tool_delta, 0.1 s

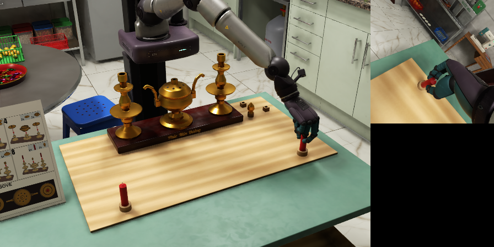R 358 737 1163, 0 100 0, 69 0 -73, 11, tips 16 31 124, 23 59 125, 6 55 125, -10 41 60, -21 39 54. Base. Camera 809, -1 50 86, 100 3 0

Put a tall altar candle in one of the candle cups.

R500500494500500500489t501516496i498491497m500492496r500500497l500501499 B500500500
